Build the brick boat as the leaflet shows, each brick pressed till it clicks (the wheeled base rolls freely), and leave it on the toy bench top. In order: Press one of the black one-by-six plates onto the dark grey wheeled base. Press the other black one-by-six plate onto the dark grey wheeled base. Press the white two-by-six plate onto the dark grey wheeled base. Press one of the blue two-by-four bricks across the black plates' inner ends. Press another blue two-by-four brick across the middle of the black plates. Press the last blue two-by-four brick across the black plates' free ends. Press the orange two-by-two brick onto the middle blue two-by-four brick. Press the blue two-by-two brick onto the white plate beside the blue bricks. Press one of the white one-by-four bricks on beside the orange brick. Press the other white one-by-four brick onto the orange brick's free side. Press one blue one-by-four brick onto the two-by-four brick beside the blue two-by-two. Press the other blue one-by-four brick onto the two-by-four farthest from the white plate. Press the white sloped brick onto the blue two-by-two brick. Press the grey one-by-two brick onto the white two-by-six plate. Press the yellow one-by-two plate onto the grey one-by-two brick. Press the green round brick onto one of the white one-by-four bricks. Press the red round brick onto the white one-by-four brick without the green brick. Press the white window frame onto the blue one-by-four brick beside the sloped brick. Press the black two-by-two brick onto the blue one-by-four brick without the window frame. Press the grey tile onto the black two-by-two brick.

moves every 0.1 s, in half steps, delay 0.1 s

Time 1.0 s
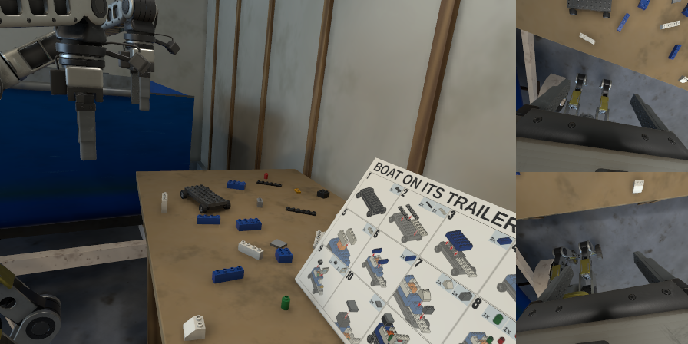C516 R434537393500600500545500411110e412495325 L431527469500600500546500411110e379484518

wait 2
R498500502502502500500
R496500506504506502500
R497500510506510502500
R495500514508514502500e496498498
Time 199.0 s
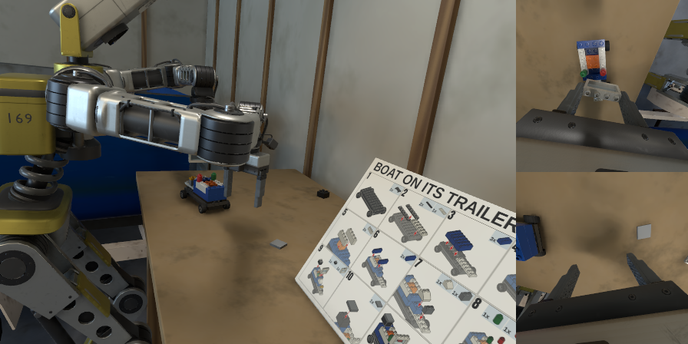C516 R497581466499600500582500443086e490526395 L463564514500600500410500456063e426511577

L509530512502478500500
L504524504502490500500
L502514500
L500506500
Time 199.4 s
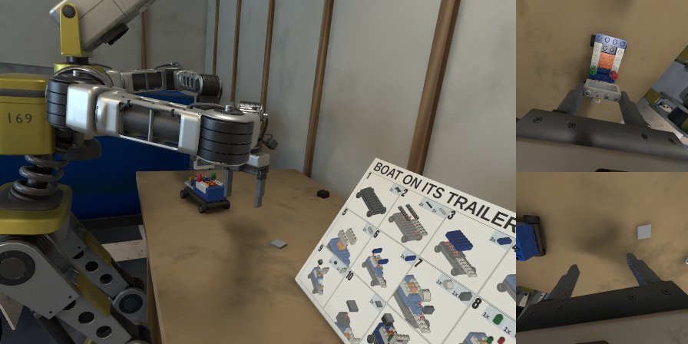C516 R497581466499600500582500443086e490526395 L465569517500600501419500441063e426514577

hold
hold
hold
hold
L498510500498500500500
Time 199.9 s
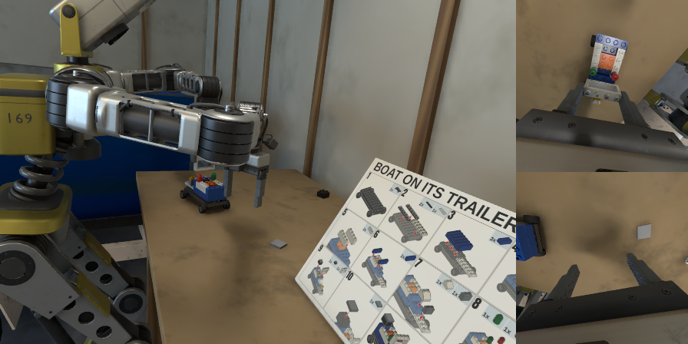C516 R497581466499600500582500443086e490526395 L465569517500600501419500441063e426514577

L498520500
L500522500
L502520498
L502516496
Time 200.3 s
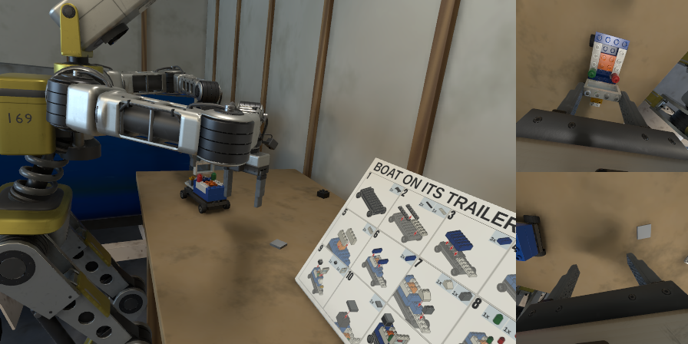C516 R497581466499600500582500443086e490526395 L465574517500600500419499441063e426516578

L502512498
L502506498
L502504498
L500502500
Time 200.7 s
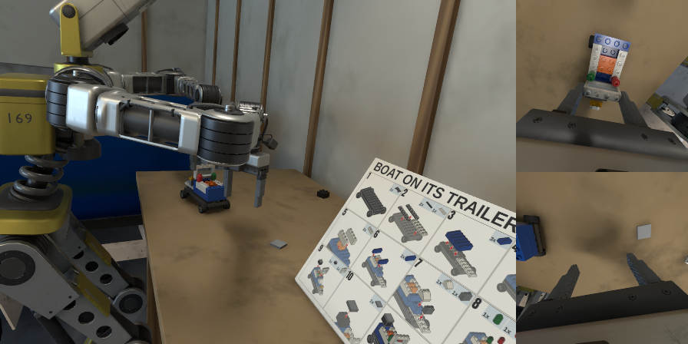C516 R497581466499600500582500443086e490526395 L465576516500600500419500441063e427517577

hold
hold
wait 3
L502500500500502500500
L502502500
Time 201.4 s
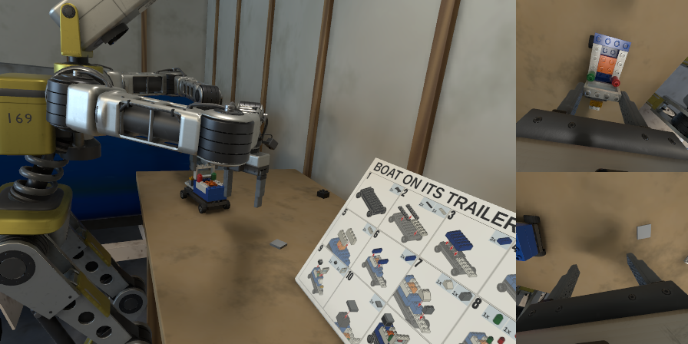C516 R497581466499600500582500443086e490526395 L465576516500600500419500441063e427517577

L500506500
L500514500
L500518500
L498522502500500500500
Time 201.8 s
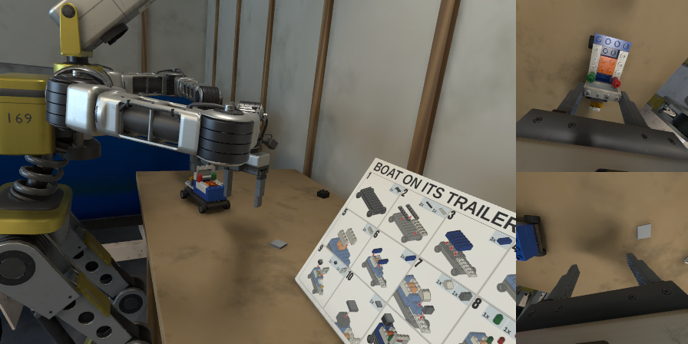C516 R497580466500600500582500443086e490526395 L465577516500600500419500442063e427518577

L498522502
hold
hold
hold
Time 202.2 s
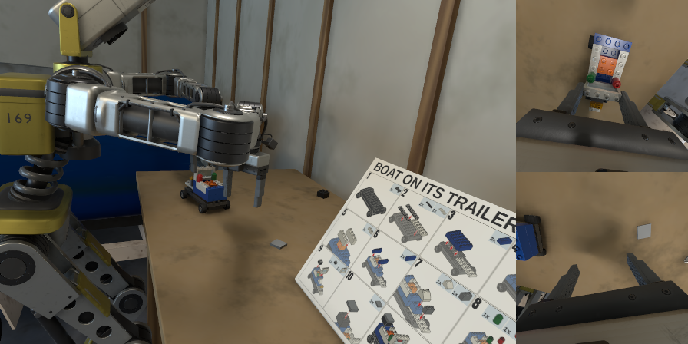C516 R496581466500600500582500443086e490526395 L465577516500600499419500442063e427518577

hold
L498512502e498496502
L500504500500500500513
L500502498
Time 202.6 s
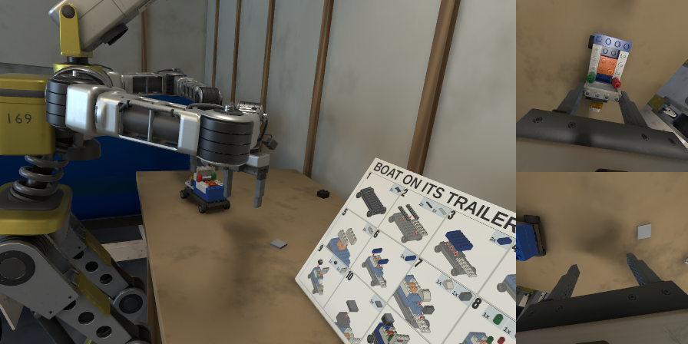C516 R497581466499600500582500443086e490527395 L465577516500600499419500442063e427518577

hold
hold
hold
hold
R520494491500498500468 L502474500
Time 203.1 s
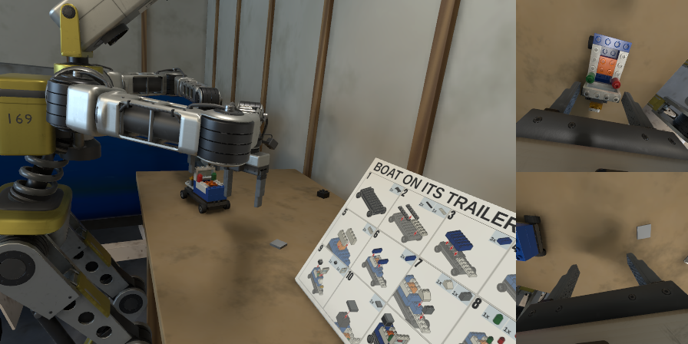C516 R497580466499600500582500443086e490526395 L465577516500600499419500442076e427517577

R543488481 L508446494
R569488472 L528428472
R584496467 L549420451
R578502467 L559418441502500502500
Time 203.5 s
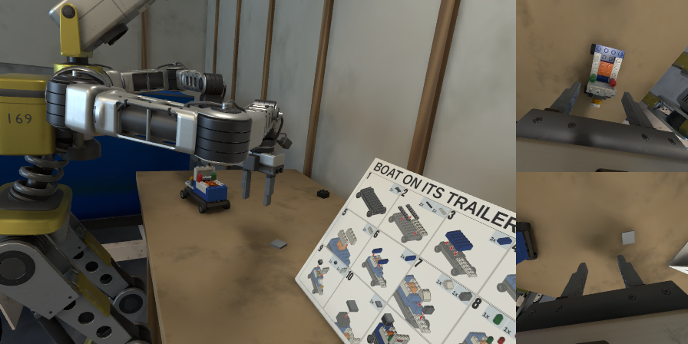C516 R510578461499600500583501444054e489525392 L471563510500600499419500442076e432511571

R563506472 L561422438
R543508483 L553434445
R525508491500500498500 L544450455e527468444
R512506495 L530468470
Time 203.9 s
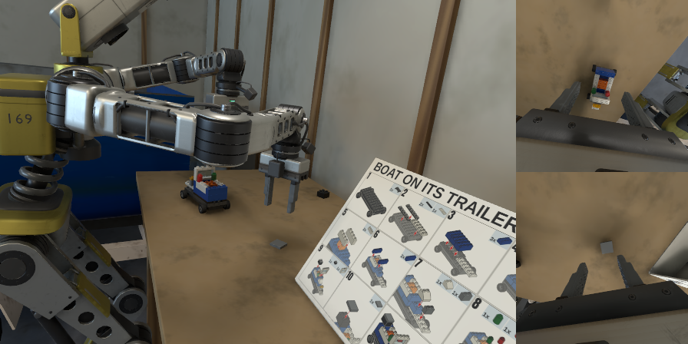C516 R521580457500600500583500444054e489526392 L483548498499600500419499442076e441503556

R506504498 L519482481500500498500
R502504500 L511494489
L506498496
L502500498
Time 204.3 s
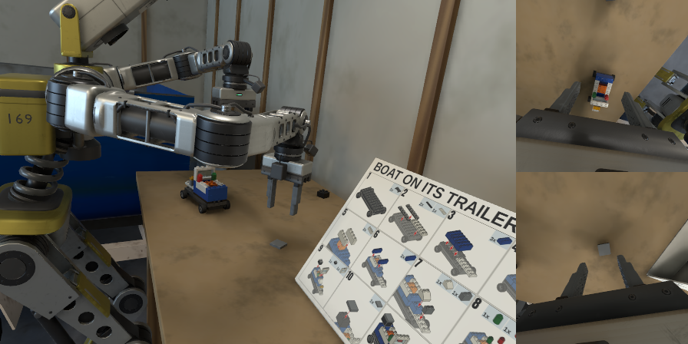C516 R521581456500600500583500444054e489526392 L485545495500600500419500442076e443501552

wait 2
B500500501
B498500510
B494500526
R498498502 L500500502 B490500543
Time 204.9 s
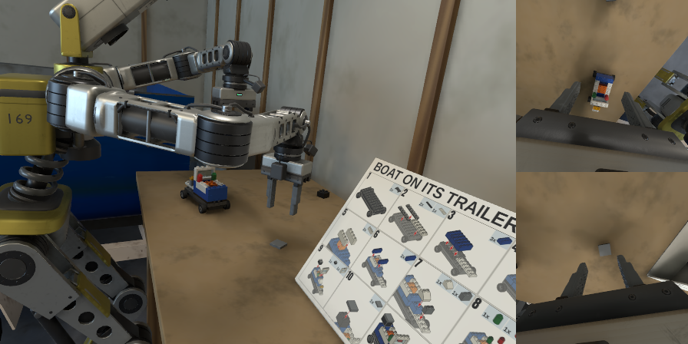C516 R521581457500600500583500445054e489526393 L485546496500600500419500441076e442501553

R498498504 L498500504 B487499555
B486499562
B486499562
B488500556
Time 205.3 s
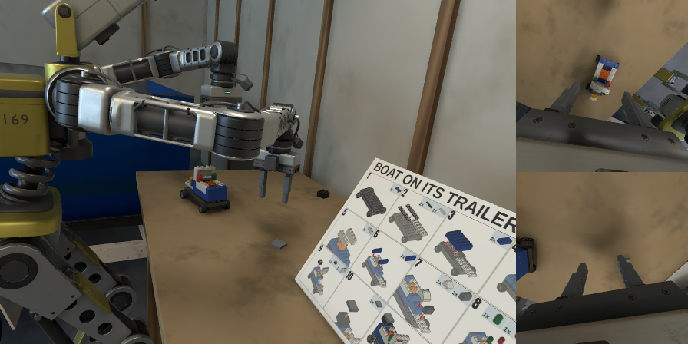C516 R516581477500600500591500459054e495526408 L474546509500600500430500429076e422501558

B490500544
B494500528
L502500498 B498499512
R502502496 B501499510
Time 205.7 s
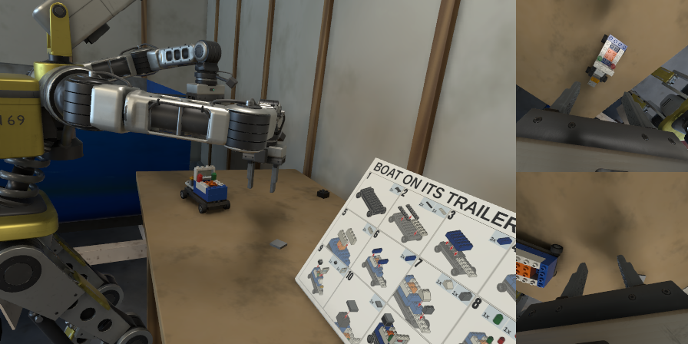C516 R508580493500600500596500471054e497526422 L463545519500600500440500420076e405501560

B502500522
R498500502 B502501539
B502501553
B503500563
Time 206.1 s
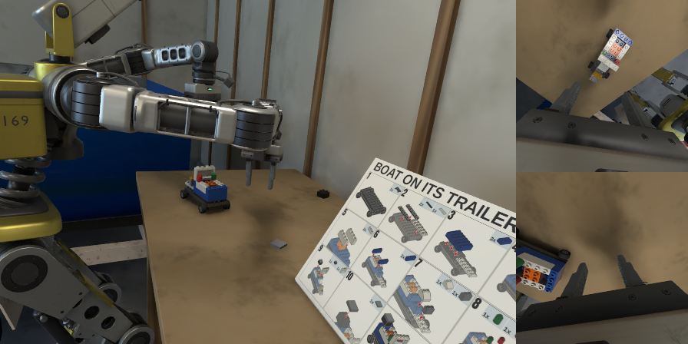C516 R505581505500600500598500480054e501526436 L458546527500600500447500415076e394501563

R500500502 B504500568
B504500568
B503500565
L498500500 B503500559
